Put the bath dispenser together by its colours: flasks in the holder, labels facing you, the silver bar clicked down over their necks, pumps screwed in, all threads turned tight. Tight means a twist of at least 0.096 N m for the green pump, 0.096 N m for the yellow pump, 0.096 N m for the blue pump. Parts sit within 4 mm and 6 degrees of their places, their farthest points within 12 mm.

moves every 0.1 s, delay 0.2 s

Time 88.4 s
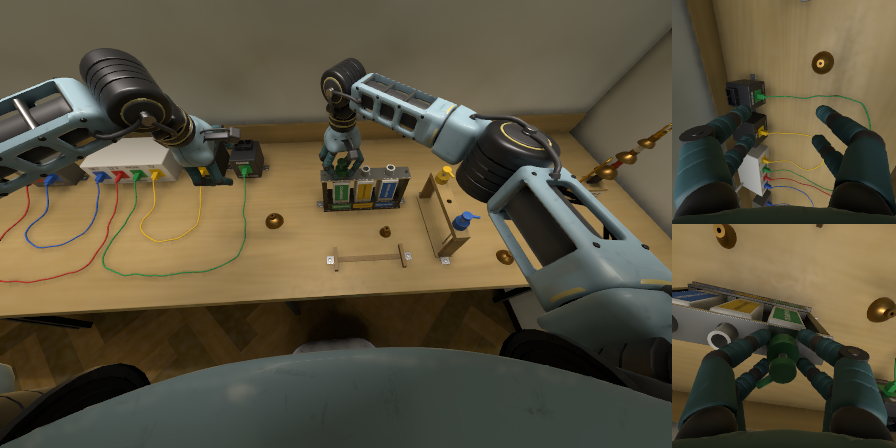C558 R503611363500600500407500463027t519478631i519522631m481522632r481478631e559557310 L436588343498590543506543410066t519541631i519458631m481458631r481541631e382547268

R501500499501431500500
R501500499501431500500
R501499499500431500500
R501499499500432500500
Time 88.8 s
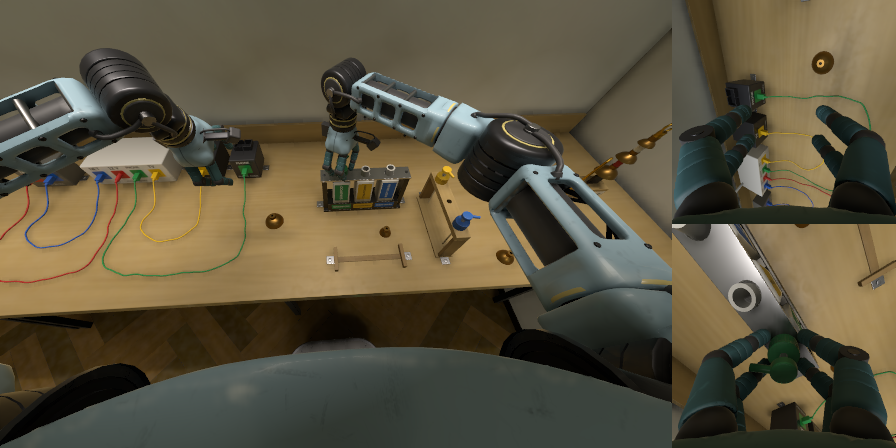C558 R504611363500600500452500412027t519479631i519522631m481522632r481479631e559556310 L436588343498591542506543410066t519541631i519458631m481458631r481541631e382547268

R501499498500432500500
R501500498500431500500
R501500498501431500500
R501499499501431500500
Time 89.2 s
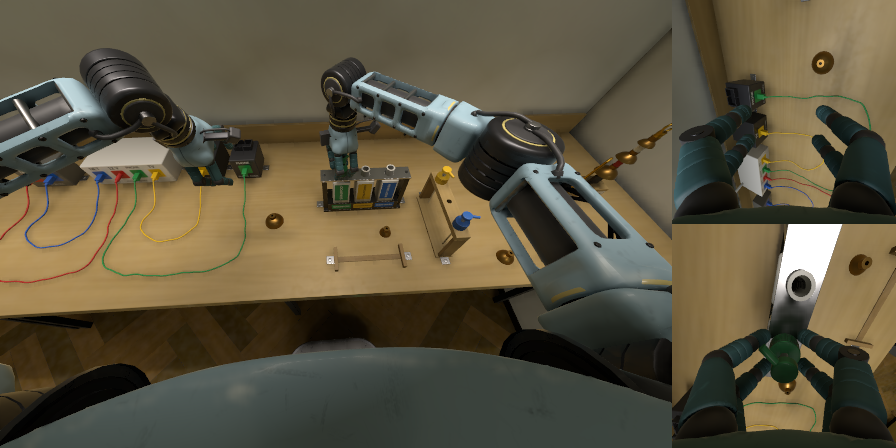C558 R503611363500600500537500407027t519479631i519522631m481521632r481479631e559555310 L436588343498591542506543410066t519541631i519458631m481458631r481541631e382547268

R501499499500432500500
R501499499500431500500
R501500499500431500500
R501499499500431501500
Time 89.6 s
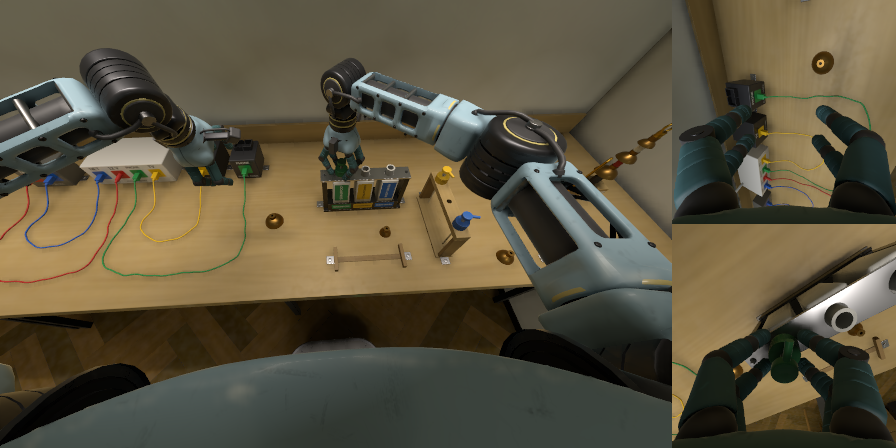C558 R503611363500600500592500462027t519479631i519522631m481521632r481479631e559555310 L436588343498591542506543410066t519541631i519458631m481458631r481541631e382547268

R501499499500431500500
R501499499500432500500
R501499498501432500500
R501499498500431501500
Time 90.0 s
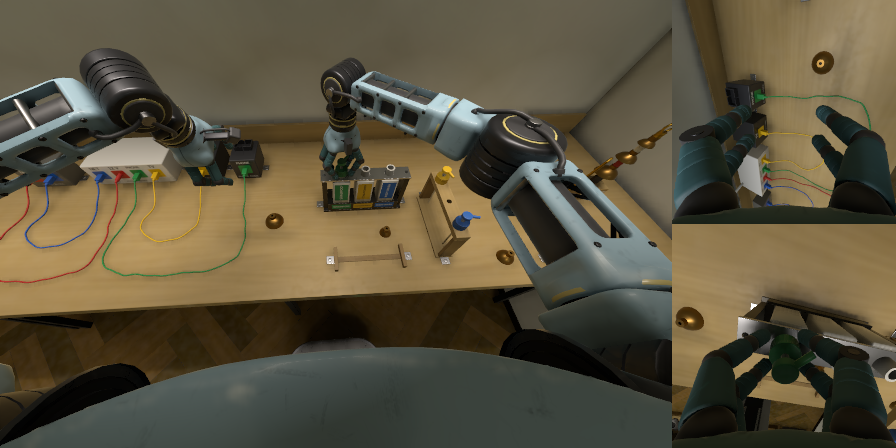C558 R503611363500600500592500539027t519479631i519522631m481521632r481479631e559554310 L436588343498591542506543410066t519541631i519458631m481458631r481541631e382547268

R502500498500431501500
R501500499500431500500
R501500499501432500500
R501499499501435500500
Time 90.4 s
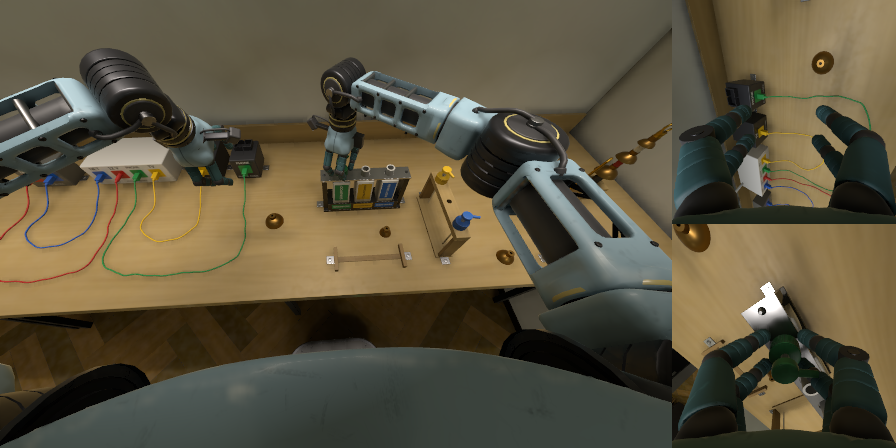C558 R503611363500600500537500593027t519479631i519522631m481521632r481479631e559554310 L436588343498591542506543410066t519541631i519458631m481458631r481541631e382547268

R501499499500440500500
R501499499500454500500
R501500499500472500500
hold
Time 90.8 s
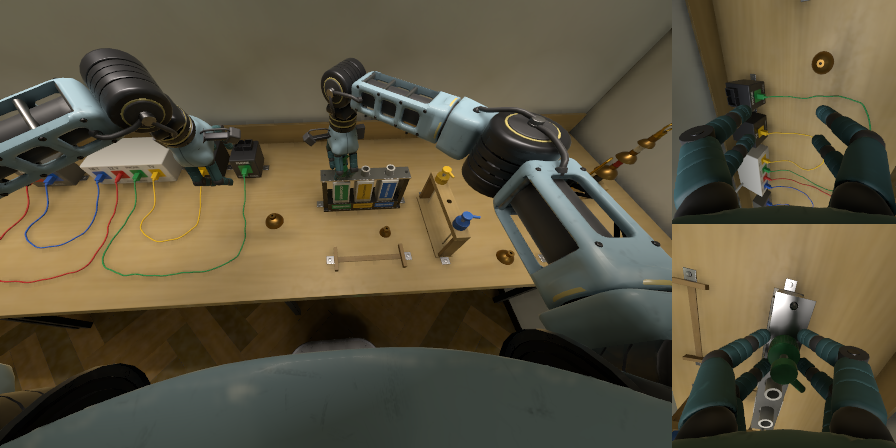C558 R503611363500600500472500596027t519479631i519522631m481521632r481479631e560554310 L436588343498591542506543410066t519541631i519458631m481458631r481541631e382547268

hold
hold
R501499498
hold
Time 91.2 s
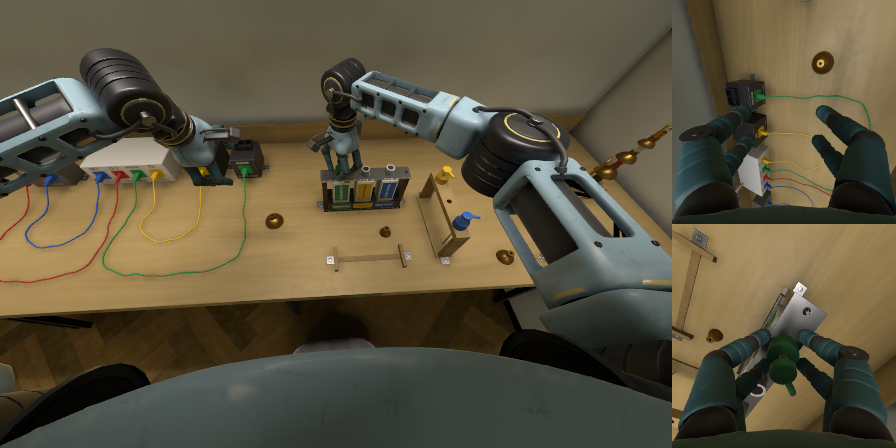C558 R503611363500600500442500582027t519479631i519522631m481521632r481479631e559554310 L436588343498591542506543410066t519541631i519458631m481458631r481541631e382547268

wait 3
R501499499500498500500t500506500i500495500m500494500r500505500
R501499499500496500500
R501499499500495500500t500506500i500495500m500494500r500505500
Rt500505500i500495500m500495500r500505500
Rt500501499i500499499m500498499r500501499
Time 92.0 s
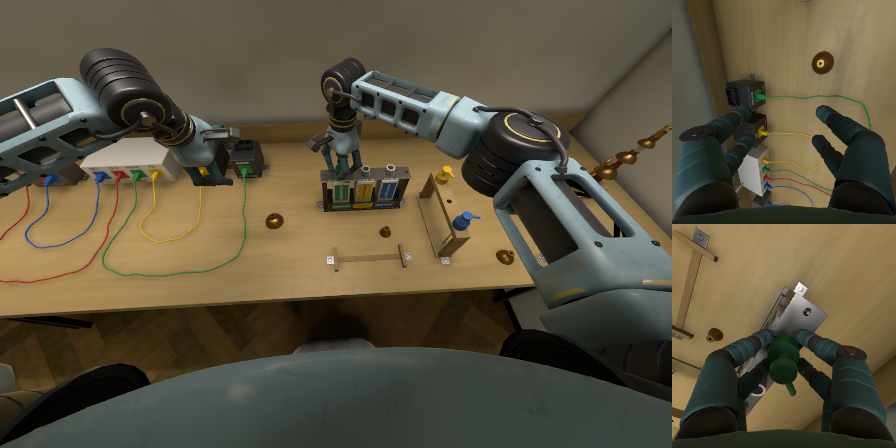C558 R503611363500600500442500581022t519481631i519520631m481519632r481481631e559554310 L436588343498591542506543410066t519541631i519458631m481458631r481541631e382547268

R501500499500503500500t500504498i500495498m500493497r500506498
R501500499500517500500t500507497i500490496m500488495r500511496
R501500498500534500500t499509497i500488495m500486494r500513495
R501499498500550500500
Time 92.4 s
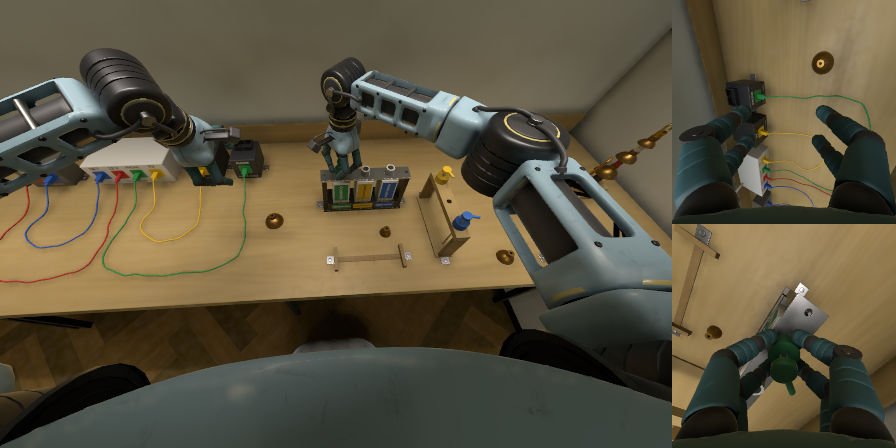C558 R503611363500600500439500579013t519486631i519515630m481514631r481485631e559554310 L436588343498591542506543410066t519541631i519458631m481458631r481541631e382547268

R501499498500561500500t499507497i500489496m500487495
R501499499500567500500t500508496i500488495m500485493r500513494
R501500499500569500500t500510495i500486494m500484492r500514493
R501500499500570501500m500483492r500515493
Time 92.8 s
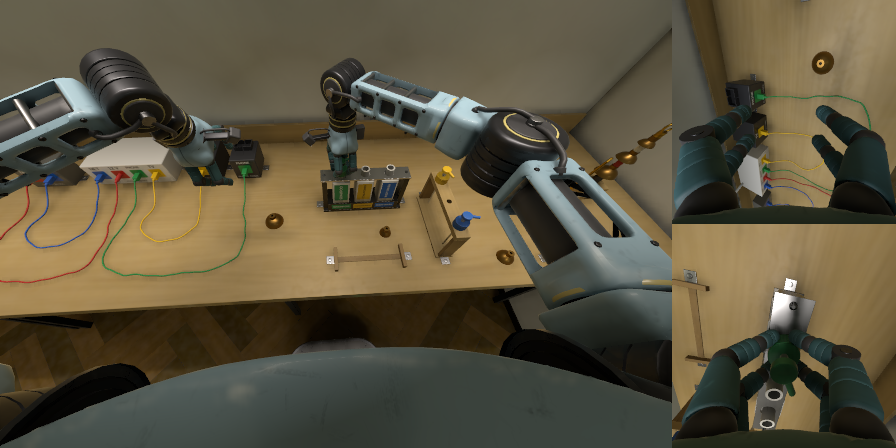C558 R503611363500600500482500598008t519488630i519512629m481513630r481487630e559554310 L436588343498591542506542410066t519541631i519458631m481458631r481541631e382547268

R501500498500570501500
R501499498500570500500
R501499498500570500500
R501499499500570500500
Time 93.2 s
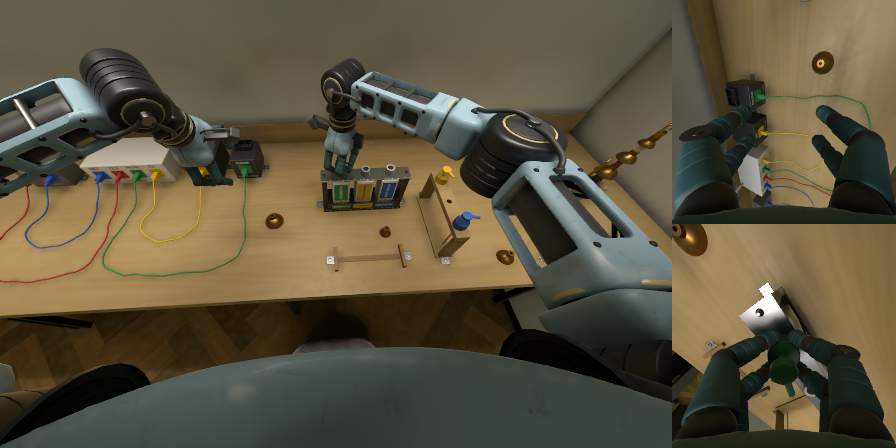C558 R503612363500600500558500581007t519489629i519512629m481512630r481488630e559554310 L436588343498591542506543410066t519541631i519458631m481458631r481541631e382547268

R501500499500570500500
R501500499500570500500
R501500499500569500500
R501499498500569500500
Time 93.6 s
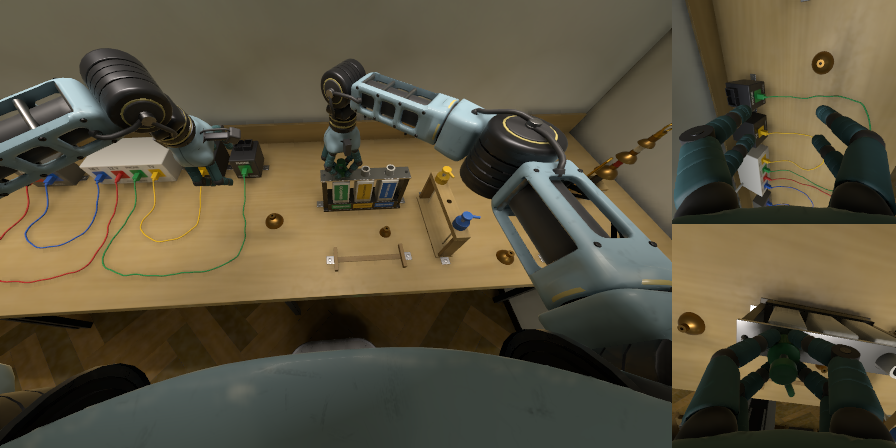C558 R503612363500600500599500515007t519489629i519512629m481512630r481488630e559555310 L436588343498591542506543410066t519541631i519458631m481458631r481541631e382547268

R501499498500570500500
R501500498500570500500
R501500499500570500500
R501500499500570500500
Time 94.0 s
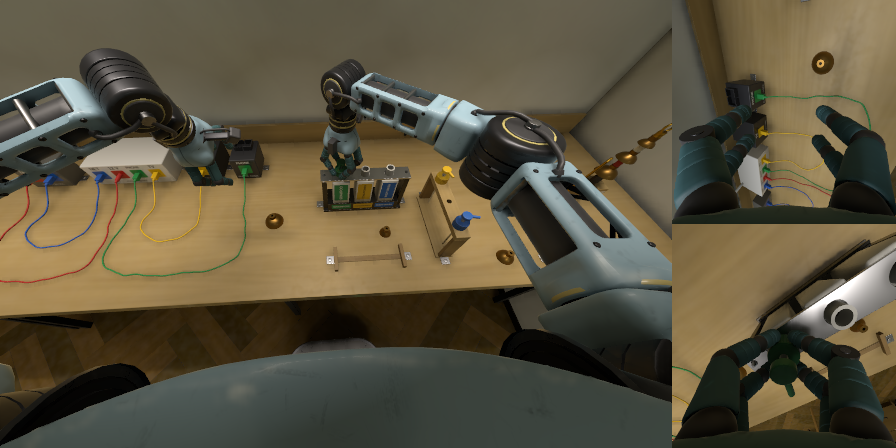C558 R503612363500600500580500439007t520489629i519512629m481512630r481488630e559555310 L436588343498591542506543410066t519541631i519458631m481458631r481541631e382547268

R501500499500570500500
R501500499500570501500
R501500499500570501500t499508497i500486494
R501500499500570501500
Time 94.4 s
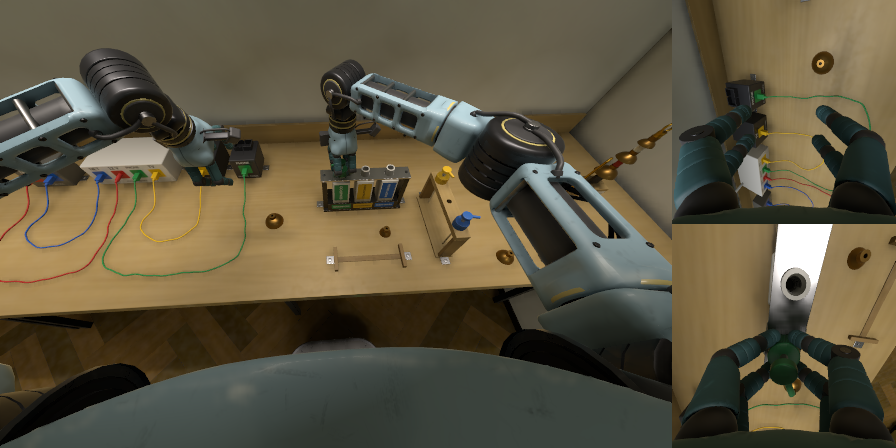C558 R503612363500600500512500401007t520489629i519512629m481512630r481488630e559555310 L436588343498591542506543410066t519541631i519458631m481458631r481541631e382547268

R501500499500570500500
R501500499499570500500
R501500499499570500500
R501500498500570500500
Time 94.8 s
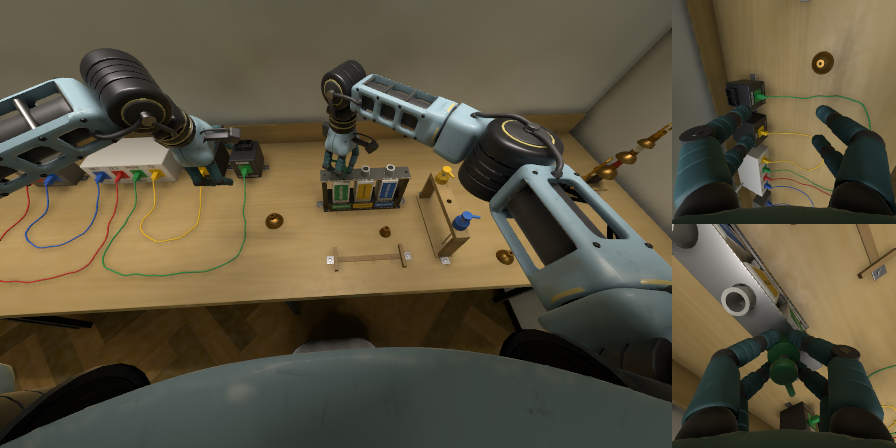C558 R503612363500600500436500423007t519489630i519512629m481512630r481488630e559556310 L436588343498591542506543410066t519541631i519458631m481458631r481541631e382547268

R501500498500569500500
R501500499500563500500
R501500499500555501500
R501500499500537500500
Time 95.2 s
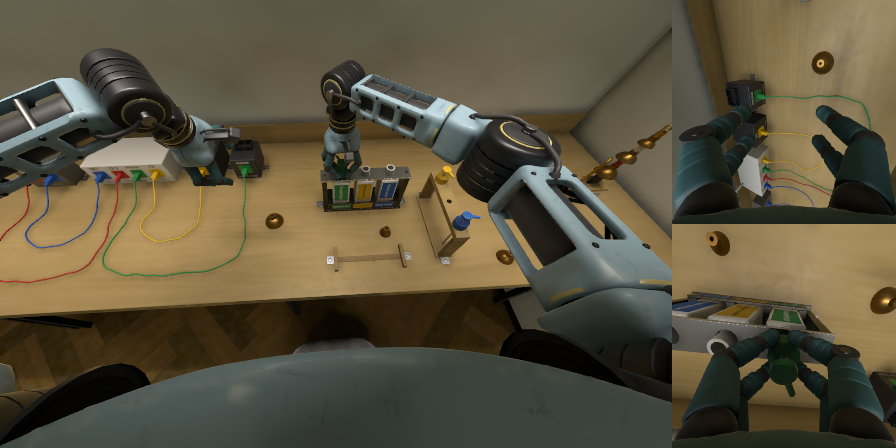C558 R503612363500600500400500492007t519489630i519512629m481512630r481488630e559557310 L436588343498591542506543410066t519541631i519458631m481458631r481541631e382547268

R501500499500520500500
hold
Rt499505498i501491496m501490496r501509496
hold
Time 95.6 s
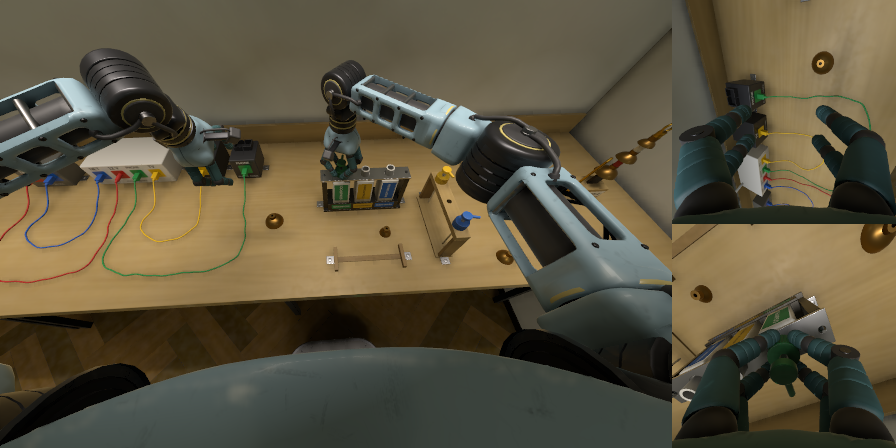C558 R503612363500600500409500541007t519489630i519512629m481512630r481488630e559557310 L436588343498591542506543410066t519541631i519458631m481458631r481541631e382547268

hold
R501499498t500503499i500496498m500495498r500505498
Rt500501500i500500501m500499500r500501500
R501499498501498500500t500498500i500502500m500502500r500498500
R501499499501494500500t500496500i500504500m500504500r500496500
R501499499500481500500t500493500i500506500m500507500r500494500
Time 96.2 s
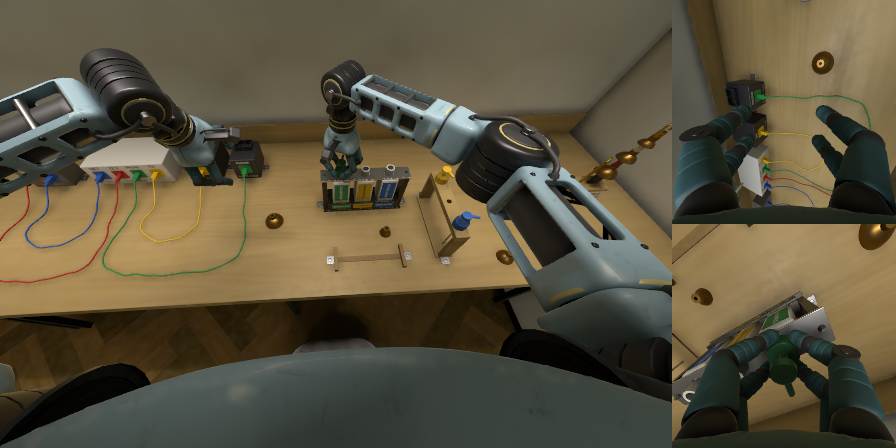C558 R503612363500600500409500542009t519487630i519512629m481512630r481487630e559557310 L436588343498591542506543410066t519541631i519458631m481458631r481541631e382547268

R501499499500466500500t499492501i500508501m500508501r500493501
R501499499500451500500t499495501i500506501r500494501
R501499499500441500500i500503501m500503501r500497501
R501499499500436500500m500501500
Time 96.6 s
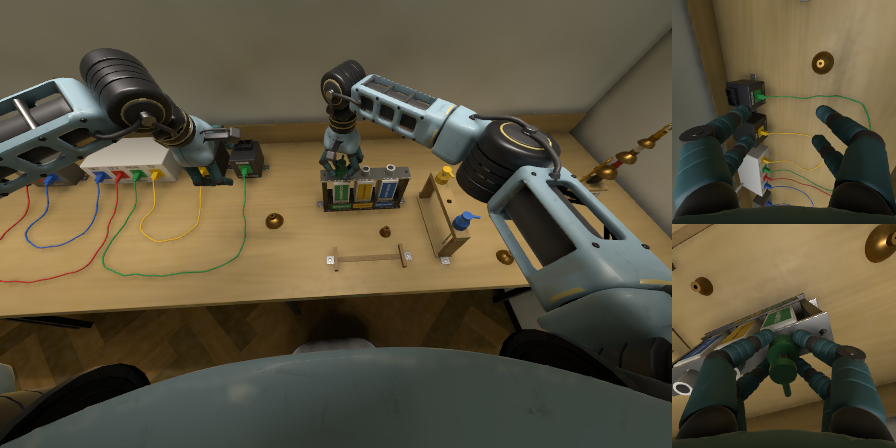C558 R503612363500600500403500525021t519481630i519518630m481519631r481481630e559557310 L436588343498591542506543410066t519541631i519458631m481458631r481541631e382547268

R501499498500434500500
R501499498500433501500
R501499499500433500500
R501500499501433500500
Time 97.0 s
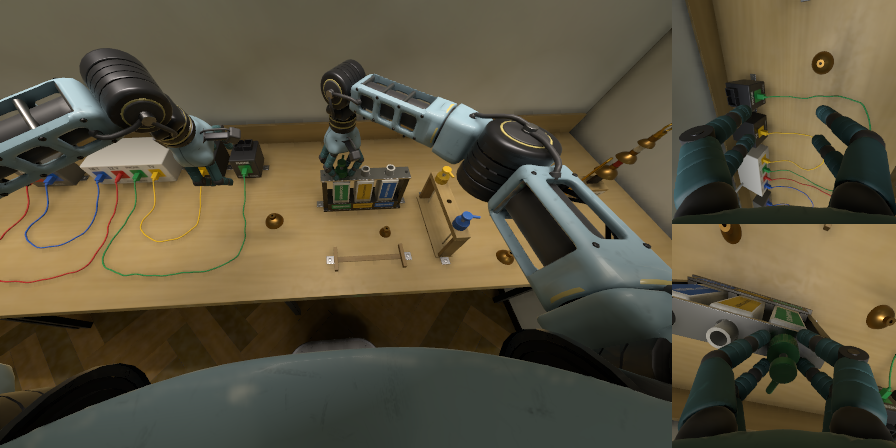C558 R503612363500600500410500457027t518478631i519521631m481522631r481478631e559556310 L436588343498591542506543410066t519541631i519458631m481458631r481541631e382547268

R501500499501433500500
R501500498500433500500
R501499498500433500500
R501499499500433500500
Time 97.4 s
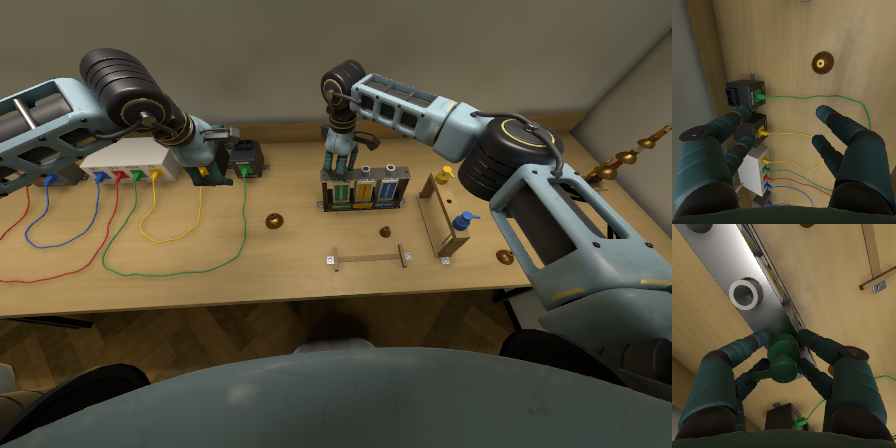C558 R503612363500600500465500406027t518478631i519521631m481522631r481478631e559556310 L436588343498591542506543410066t519541631i519458631m481458631r481541631e382547268

R501499499501432500500
R501499499501432500500
R501499498500433500500
R501499499500433500500
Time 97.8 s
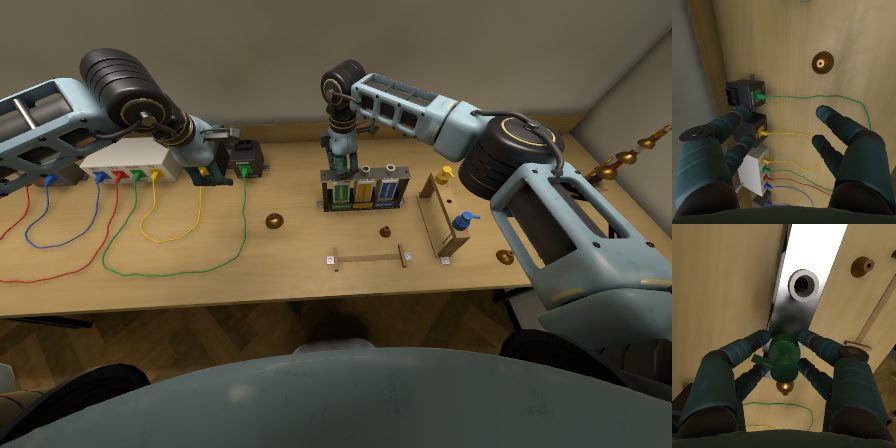C558 R503612363500600500531500405027t518478631i519521631m481522631r481478631e559555310 L436588343498591542506543410066t519541631i519458631m481458631r481541631e382547268

R501499499500434500500
R501499499501439500500
R501499499500447501500
R502499499500464501500
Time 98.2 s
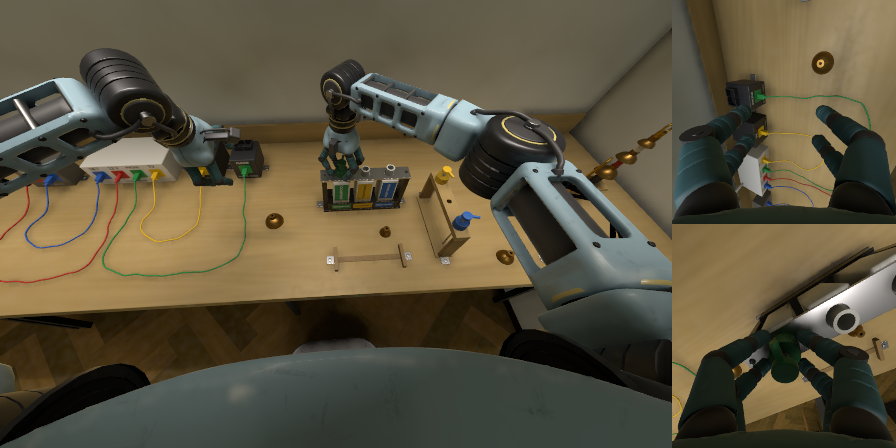C558 R503612363500600500593500463027t518478631i519521631m481522631r481478631e559555310 L436588343498591542506543410066t519541631i519458631m481458631r481541631e382547268

hold
hold
R501500498
hold
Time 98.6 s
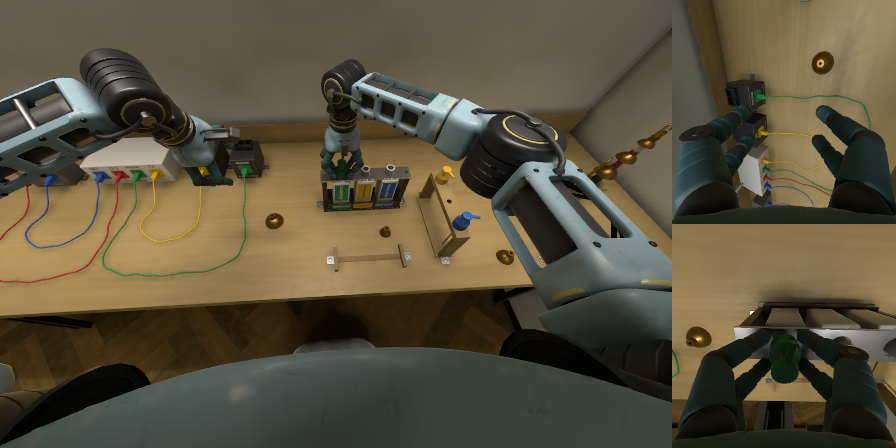C558 R504612363500600500599500510027t518478631i519521631m481522631r481478631e559554310 L436588343498591542506543410066t519541631i519458631m481458631r481541631e382547268

hold
R501499499500498500500t500505500i500495500m500495500r500505500
R501499499500496500500
R501499499500495500500t500505500i500495500m500495500r500505500
Rt500505500i500495500m500495500r500505500
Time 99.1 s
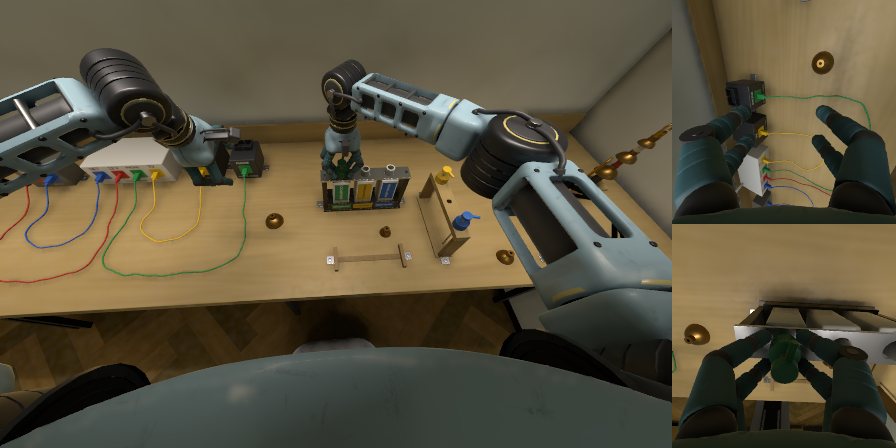C558 R503612363500600500599500512022t518481631i519519631m481520631r481480631e560555310 L436588343498591542506543410066t519541631i519458631m481458631r481541631e382547268

Rt500501500i500499500m500499500r500501500
R501499499501503500500t500504499i500493498m500493498r500507498
R501500498501517500500t500508497i500488495m500488495r500512495
R501500498500534500500i500487495m500487495r500513495
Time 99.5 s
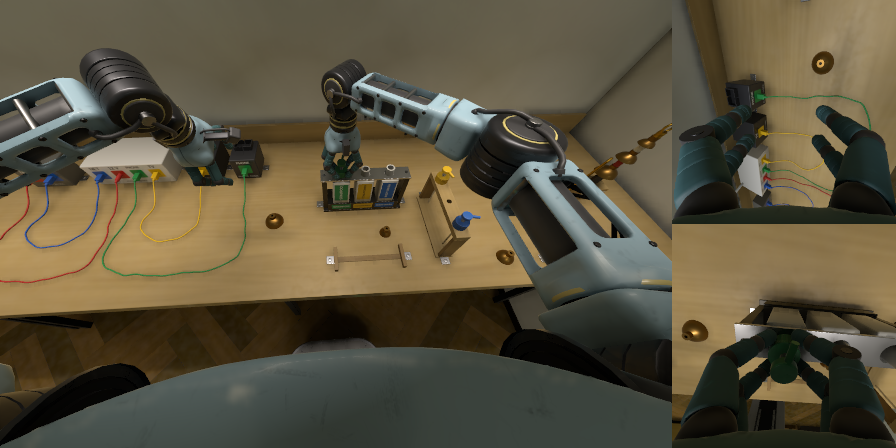C558 R503612363500600499599500516015t518485631i519515631m481516631r481484631e559554310 L436588343498591542506543410066t519541631i519458631m481458631r481541631e382547268

R501500498500552500500
R501499499500563500500t500507497i500489495m500489495r500512495
R501499499500569500500t500508496i500487494m500487494r500513494
R501500499500571500500t500509495i500485493m500485493r500515493
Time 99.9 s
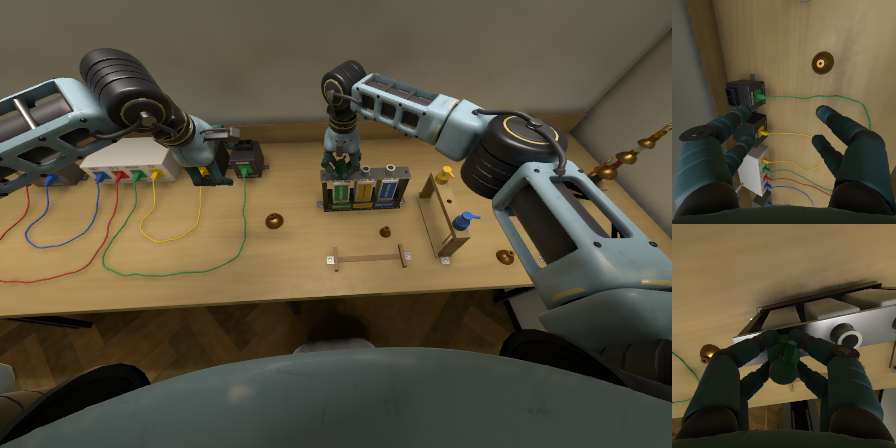C558 R503612363500600500599500485009t519487630i519512630m481513630r481487630e560555310 L436588343498591542506543410066t519541631i519458631m481458631r481541631e382547268

R501500499500572500500t500509496r500516493
R501500499500572500500
R501500498500572500500
R501500498500572501500
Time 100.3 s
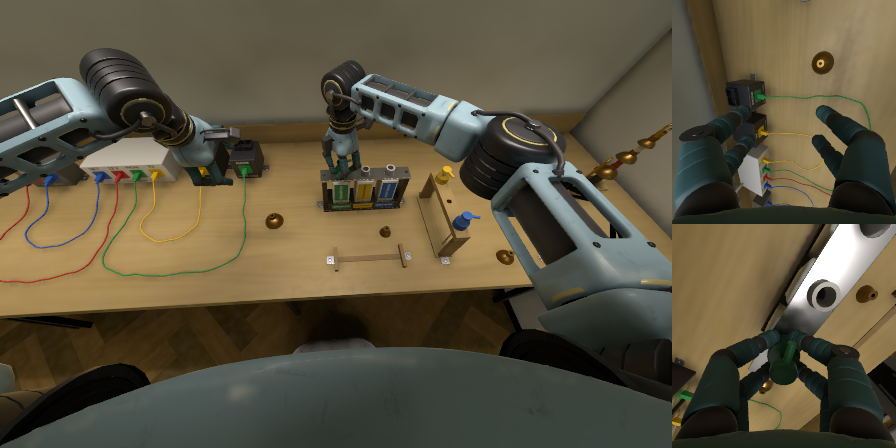C558 R503612363500600500549500413007t519488629i519512630m481512630r481488630e559555310 L436588343498591542506543410066t519541631i519458631m481458631r481541631e382547268

R501500498500572501500
R501500499499572501500
R501500499499572500500
R501500499499572500500
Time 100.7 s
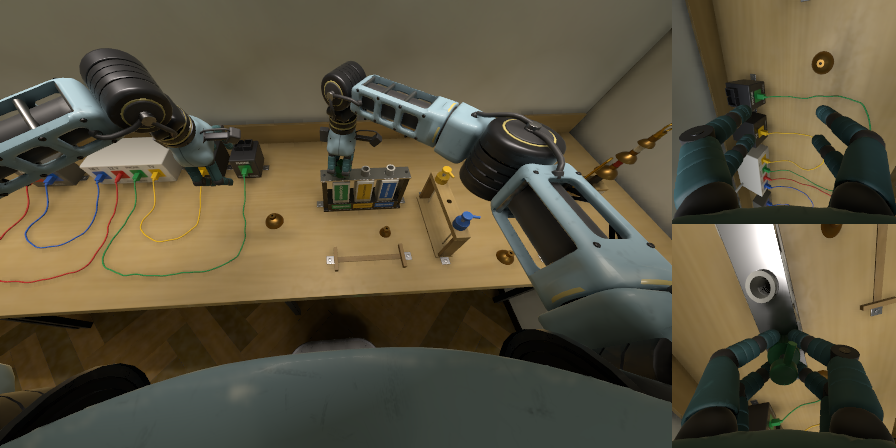C558 R503612363500600500469500405007t519488629i519512630m481512630r481488630e560556310 L436588343498591542506543410066t519541631i519458631m481458631r481541631e382547268

R501500499500572500500
R501500499500571500500
R501500499500566500500
R501500499500557500500
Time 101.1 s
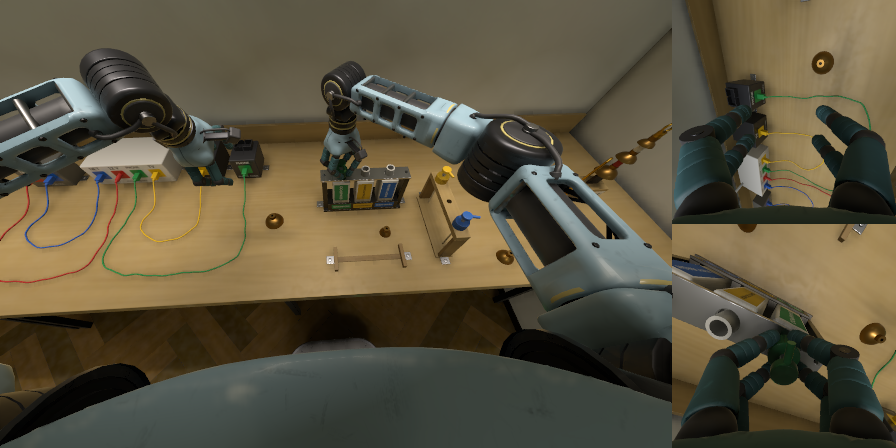C558 R503612363500600500414500449007t519488629i519511630m481512630r481488630e559556310 L436588343498591542506543410066t519541631i519458631m481458631r481541631e382547268

R501500499500539500500
Rt499509496i500487494m500484493r500514493
R501499499
hold
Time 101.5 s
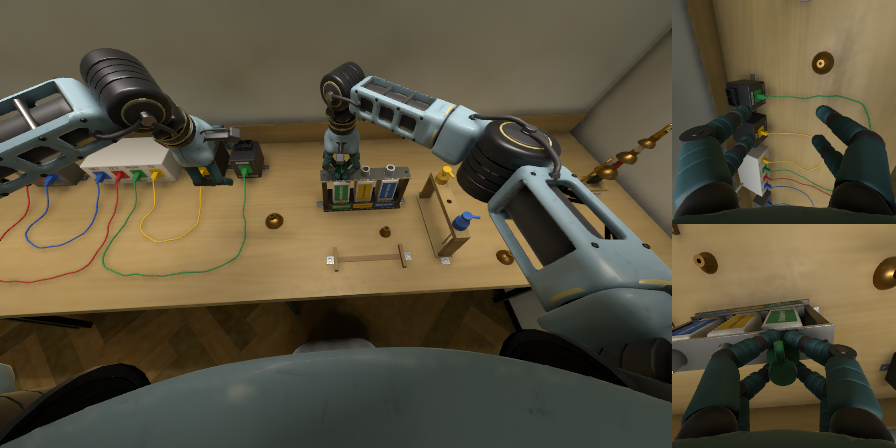C558 R503613363500600500400500505003t519489629i519508629m481511629r481490629e559557309 L436588343498591542506542410066t519541631i519458631m481458631r481541631e381547268

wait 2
Rt500505498i500494497m500492497r500507497
R501498499t500499500i500499500m500500499r500499500
R501497499500513501500t500498500i500502500m500502500r500498500
R501497499500506501500t500496500i500505500m500504500r500495500
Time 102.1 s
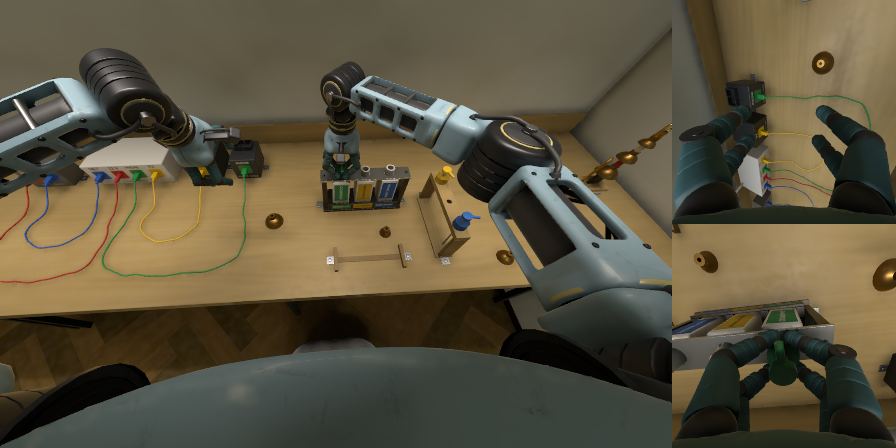C558 R503613363500600500400500505004t519488629i519508629m481511630r481490629e559557309 L436588343498591542506542410066t519541631i519458631m481458631r481541631e381547267

R501496499500495500500t500489501i500515501m500511501r500486501
R501493499500485500500t499479501i500526502m500521501r500475502
R501485498500485500500t499483501i500528501m500519501r500473501
R501478499500489500500t499491501i500516501m500511501r500486501
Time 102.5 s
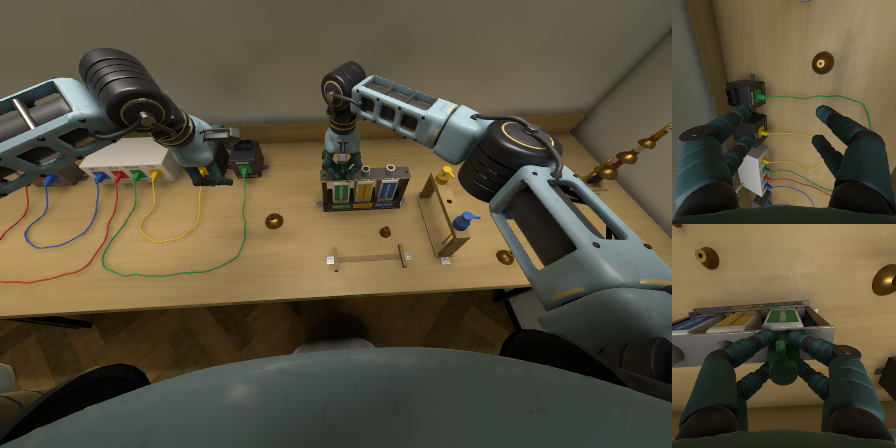C558 R503612363500600500400500498019t520480630i519516629m481518630r481483630e560557309 L436588343498591542506542410066t519541631i519458631m481458631r481541631e382547267

R504467499500490500500i500504500m500503500r500497500
R509460499500483500500t500501500i500498501
R521463498500468500500t500501500r500503500
R533472498500453500500
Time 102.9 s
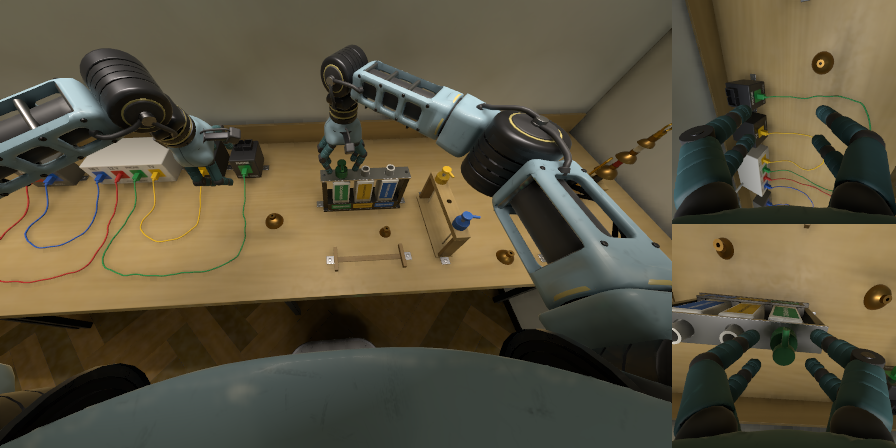C558 R504604363500600500402500482051t518467631i519535630m481532631r481466631e560554310 L436588343498591542506542410066t519541631i519458631m481458631r481541631e382547268

R543483498500444500500i500499500
R547489498500440500500
R548494498500439500500 L501499499
R547497497500438499500
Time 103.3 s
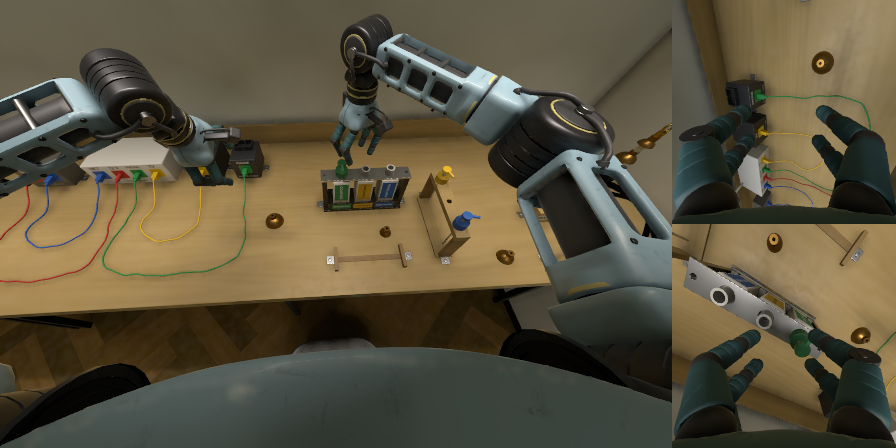C558 R514595363500600500424500435048t518468631i519533631m481532631r481468631e568549310 L436588343498590543506543410066t519541631i519458631m481458631r481541631e382547268

R546499497500438499500
R546501497500438499500
R546502498500438500500
R545502498500438500500
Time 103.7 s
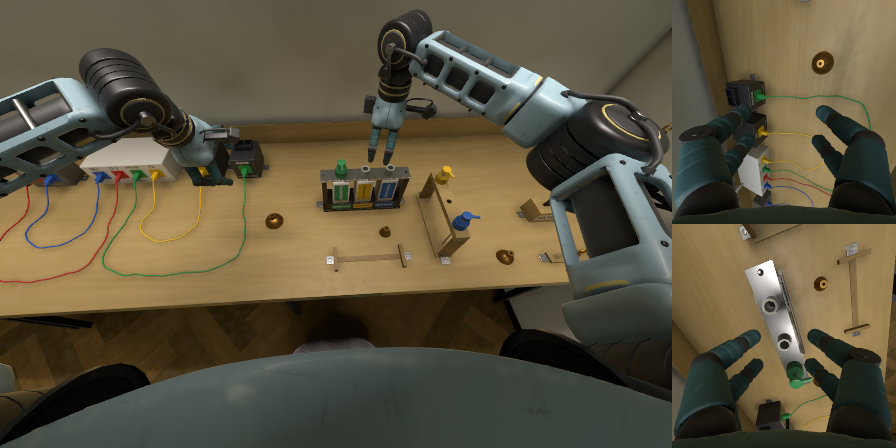C558 R529594362500600500484500401048t518468631i519532631m481532631r481468631e580549307 L436587343498591542506543410066t519541631i519458631m481458631r481541631e381547268

R545503498500438500500
R545504498500438500500
R545505498501438500500
R546505498501438500500
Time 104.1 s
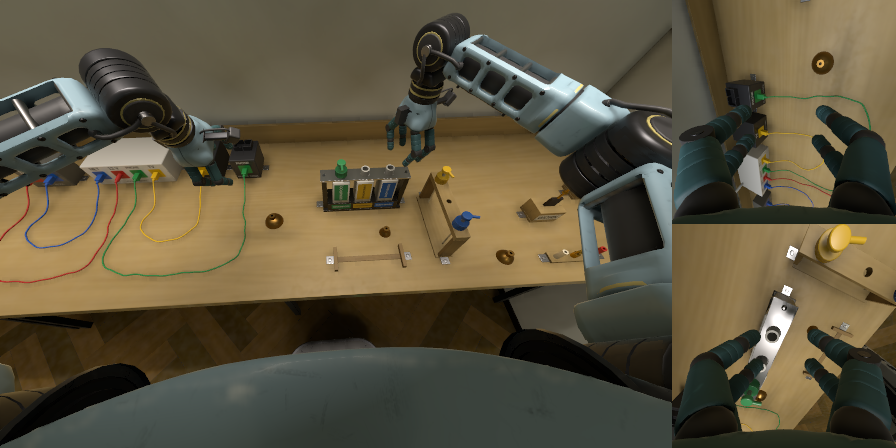C558 R542595362499600500545500411048t518468631i519532631m481532631r481468631e590550302 L436587343498591542506543410066t519541631i519458631m481458631r481541631e381547268

R546507497501438499500
R547508497500439499500
R545510498500441499500
R542511498500444499500
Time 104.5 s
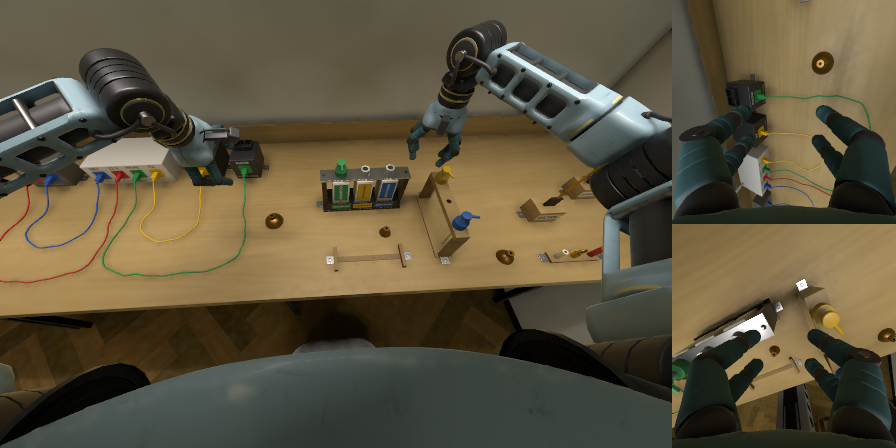C558 R557597362499600500592501462048t518468631i519532631m481532631r481468631e599551297 L436587343498591542506543410066t519541631i519458631m481458631r481541631e381547268

R532512498501454500500
R521511498500465500500
R511507498500479500500
R504503499
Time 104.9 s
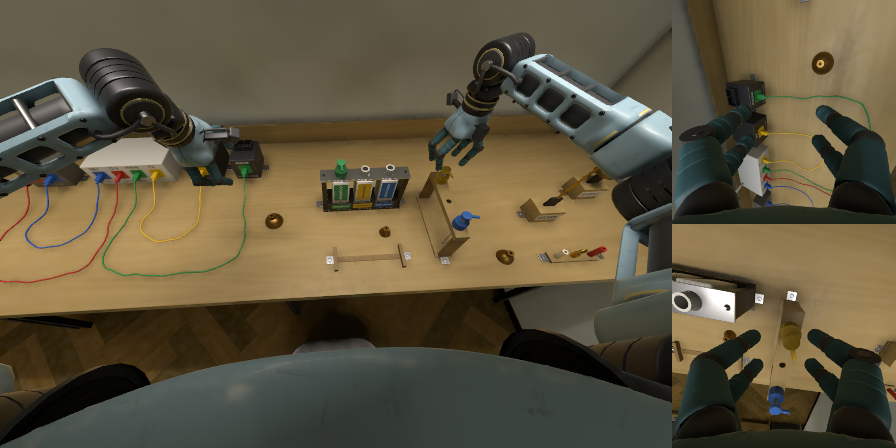C558 R572601361499600500596501530048t518468631i519532631m481532631r481468631e604552292 L435587343498591542506543410066t519541631i519458631m481458631r481541631e381547268

hold
hold
hold
hold
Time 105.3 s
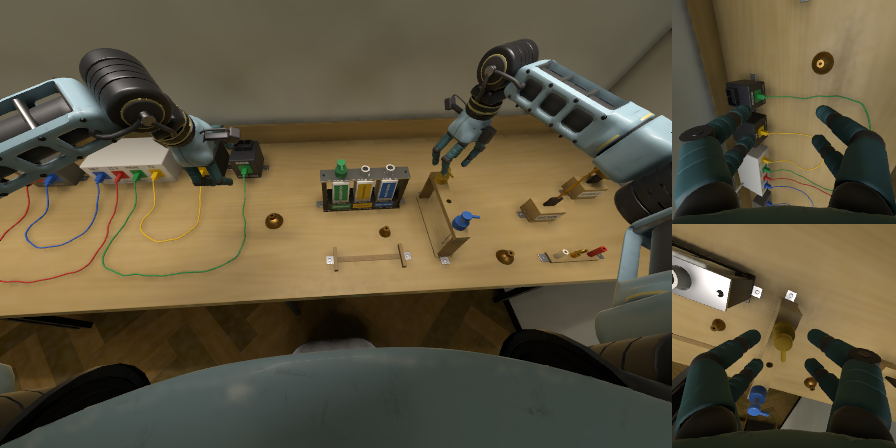C558 R574603361500600500591500542048t518468631i519532631m481532631r481468631e605552291 L436587343498591542506543410066t519541631i519458631m481458631r481541631e381547268

hold
hold
R499499499
hold
R499499499
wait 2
R499503498t500505500i500495500m500495500r500505500
R499507498500501500500
R500514498t500505500i500495500
R500518498t500505500i500495500m500496500r500505500
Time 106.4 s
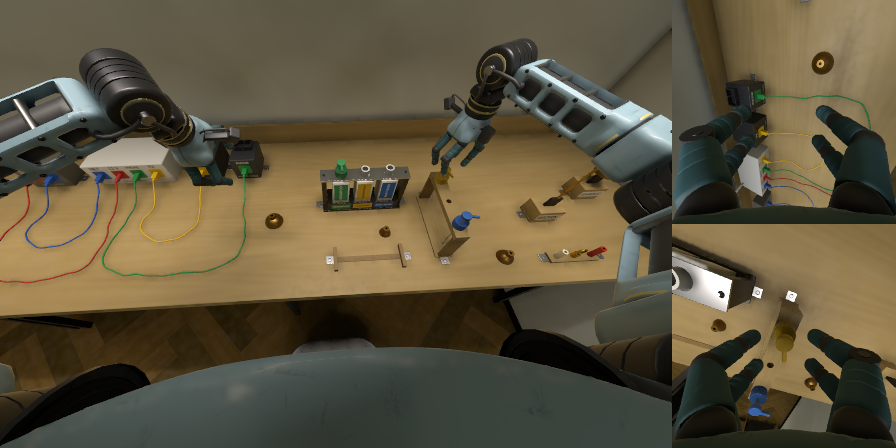C558 R574603361500600500591500542046t518469631i519532631m481531631r481468631e605552291 L436587343498591542506543410066t519541631i519458631m481458631r481541631e381547268

R500523498500501500500t500505500i500495500m500496500r500505500
R500524499t500505500i500495500m500496500
R500522499t500505500i500495500m500496500r500505500
R500518499t500505500i500495500m500496500r500504500
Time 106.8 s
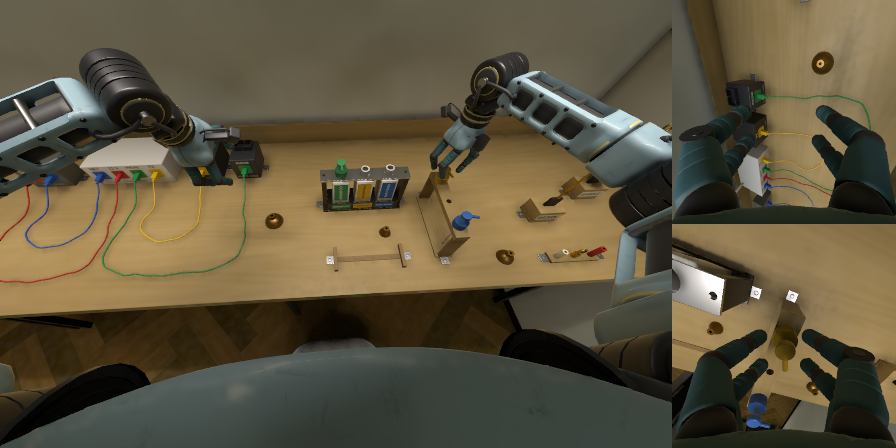C558 R574608361500600499591501541035t518475631i519526631m481527631r481473631e605554291 L436587343498591542506543410066t519541631i519458631m481458631r481541631e381547268

R500511498t500505500i500495500m500496500r500504500
Rt500505500i500495500m500496500r500504500
Rt500505500i500495500m500496500r500504500
R500498499t500505500i500495500m500496500r500504500
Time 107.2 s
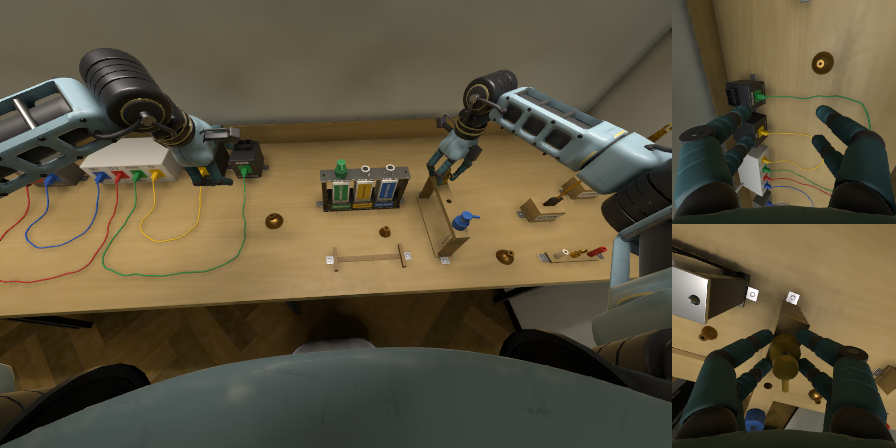C558 R574615361500600499591501540022t518482631i519520631m481521631r481479631e605557291 L436587343498591542506543410066t519541631i519458631m481458631r481541631e381547268

R500492499t500505500i500495500m500501500r500504500
R500483499t500505500i500495500r500504500
R500468499t500499500i500495500r500504500
R500456499t500498500i500495500r500499500
